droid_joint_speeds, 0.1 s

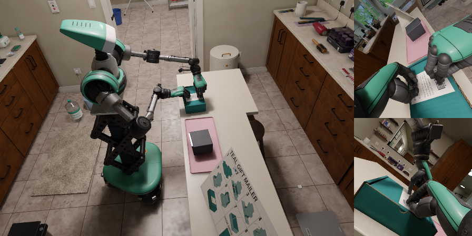R joints 51 34 -83 115 -24 -71 86, 502 6 956, 62 10 -78, 77 12 63, 0, tips 15 47 121, 25 50 126, 6 51 126, -10 41 60, -21 40 54. L joints 67 19 -58 65 82 -69 -42, 577 9 961, 1 -1 -100, -24 97 -1, 10, tips 16 -35 123, 24 -60 125, 6 -60 124, -10 -40 66, -21 -39 59. Torso joints 315. Base. Camera 450 -1315 2007, -2 73 -68, 100 -5 -8

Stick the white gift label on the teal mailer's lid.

[0.00, 0.00, 0.00, -0.01, 0.00, 0.01, 0.00, 1.00, 0.009, 0.009, 0.007, -0.014, -0.008, -0.012, 0.009, -0.011, -0.008, 0.000, 0.000, 0.000, 0.000, 0.000, 0.000, 0.00, -0.01, 0.00, -0.02, 0.00, 0.00, -0.01, 0.85, 0.000, 0.000, 0.000, 0.000, 0.000, 0.000, 0.000, 0.000, 0.000, 0.000, 0.000, 0.000, 0.000, 0.000, 0.000, 0.000, 0.000, 0.000, 0.00]
